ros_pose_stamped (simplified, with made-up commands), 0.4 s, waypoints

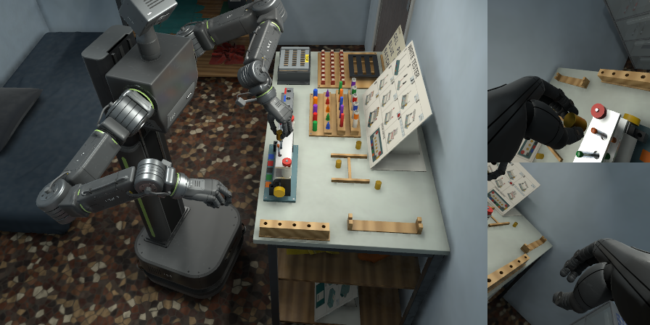R 440 -367 291, 31 14 -94, 85 40 34, 21, tips 13 22 105, 20 56 105, 6 57 105, -8 34 55, -18 32 50. L 489 -38 259, 0 1 -100, -97 25 0, 14, tips 13 -26 105, 20 -53 105, 6 -52 106, -8 -35 47, -18 -35 43. Base. Camera 831 -979 1190, -31 62 -72, 92 38 -7
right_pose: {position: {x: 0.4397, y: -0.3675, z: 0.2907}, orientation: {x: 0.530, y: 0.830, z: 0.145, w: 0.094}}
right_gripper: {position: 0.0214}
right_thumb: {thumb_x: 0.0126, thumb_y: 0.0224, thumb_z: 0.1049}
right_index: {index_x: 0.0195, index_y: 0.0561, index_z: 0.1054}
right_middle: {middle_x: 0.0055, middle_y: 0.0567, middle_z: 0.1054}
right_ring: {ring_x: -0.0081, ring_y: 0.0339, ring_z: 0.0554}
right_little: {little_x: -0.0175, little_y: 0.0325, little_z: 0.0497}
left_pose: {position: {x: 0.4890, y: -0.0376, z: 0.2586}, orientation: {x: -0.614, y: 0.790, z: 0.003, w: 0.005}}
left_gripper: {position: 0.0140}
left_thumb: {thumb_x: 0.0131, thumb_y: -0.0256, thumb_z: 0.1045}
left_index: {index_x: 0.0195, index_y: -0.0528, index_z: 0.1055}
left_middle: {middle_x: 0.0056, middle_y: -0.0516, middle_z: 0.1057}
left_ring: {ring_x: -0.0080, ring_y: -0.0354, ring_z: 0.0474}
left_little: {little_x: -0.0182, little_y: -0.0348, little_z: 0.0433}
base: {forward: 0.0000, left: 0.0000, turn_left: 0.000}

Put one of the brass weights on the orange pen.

right_pose: {position: {x: 0.4399, y: -0.3671, z: 0.2907}, orientation: {x: 0.530, y: 0.830, z: 0.145, w: 0.094}}
right_gripper: {position: 0.0215}
right_thumb: {thumb_x: 0.0126, thumb_y: 0.0225, thumb_z: 0.1049}
right_index: {index_x: 0.0194, index_y: 0.0562, index_z: 0.1058}
right_middle: {middle_x: 0.0055, middle_y: 0.0574, middle_z: 0.1053}
right_ring: {ring_x: -0.0081, ring_y: 0.0339, ring_z: 0.0557}
right_little: {little_x: -0.0182, little_y: 0.0325, little_z: 0.0490}
left_pose: {position: {x: 0.4882, y: -0.0390, z: 0.2549}, orientation: {x: -0.613, y: 0.790, z: 0.002, w: 0.000}}
left_gripper: {position: 0.0000}
left_thumb: {thumb_x: 0.0137, thumb_y: -0.0344, thumb_z: 0.1023}
left_index: {index_x: 0.0189, index_y: -0.0497, index_z: 0.1048}
left_middle: {middle_x: 0.0053, middle_y: -0.0475, middle_z: 0.1044}
left_ring: {ring_x: -0.0081, ring_y: -0.0346, ring_z: 0.0480}
left_little: {little_x: -0.0180, little_y: -0.0348, little_z: 0.0433}
